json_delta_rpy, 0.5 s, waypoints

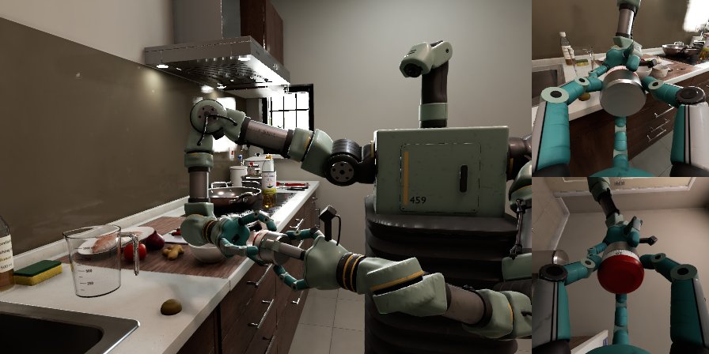R 305 -364 999, 50 87 0, 46 -27 85, 55, tips 0 -36 146, 32 18 146, -28 18 146. L 325 -328 998, -50 -87 0, -75 43 50, 61, tips 0 40 147, 33 -19 146, -32 -18 146. Camera 949 -178 1216, -96 -27 -11, -27 96 -2

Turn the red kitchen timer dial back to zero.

{"right": {"position": {"x": -4.2, "y": -26.6, "z": 3.0}, "rotation": {"roll": -3.3, "pitch": 2.1, "yaw": 0.1}, "grip": 0.28, "thumb": {"thumb_x": -1.0, "thumb_y": 25.0, "thumb_z": -9.0}, "index": {"index_x": -30.8, "index_y": -21.2, "index_z": -16.0}, "middle": {"middle_x": 28.2, "middle_y": -15.9, "middle_z": -13.0}}, "left": {"position": {"x": 20.1, "y": 35.1, "z": 0.1}, "rotation": {"roll": 0.1, "pitch": 0.0, "yaw": -0.2}, "grip": 0.89, "thumb": {"thumb_x": 0.0, "thumb_y": 35.0, "thumb_z": -0.2}, "index": {"index_x": 32.3, "index_y": -19.2, "index_z": 0.6}, "middle": {"middle_x": -33.0, "middle_y": -18.8, "middle_z": -0.1}}}
